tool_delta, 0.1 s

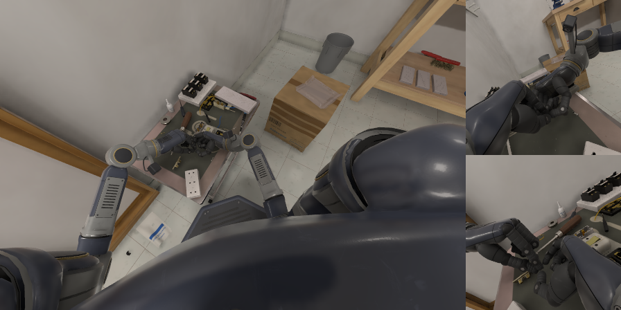R -157 563 295, -80 43 -42, -47 0 88, 5, tips 18 32 106, 18 62 108, 6 44 74, -10 41 66, -21 39 59. L -158 542 291, 42 90 11, -54 35 -76, 0, tips 15 -42 124, 17 -53 126, 7 -43 72, -10 -41 63, -21 -39 57. Camera 1083, 0 90 44, 100 0 0

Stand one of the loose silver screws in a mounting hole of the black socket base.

R501500496501499499501t500500500i500500500m500500500r500500500l500500500 L500500495500500501501t500498499i500502499m500500499r500500499l501500500
